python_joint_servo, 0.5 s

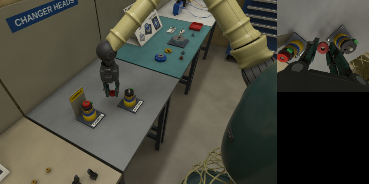R joints 140 28 26 109 -49 -52 -58, 710 -214 117, 0 1 -100, -99 -15 0, 33. Torso joints 619. Camera 481 426 755, 11 -71 -70, -99 -15 0
arm.servo_j([2.450, 0.483, 0.447, 1.898, -0.857, -0.903, -1.015])
arm.gripper.move(0.033)
torso.move(0.619)

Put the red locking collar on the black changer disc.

arm.servo_j([2.522, 0.675, 0.526, 2.053, -1.011, -1.041, -1.645])
arm.gripper.move(0.022)
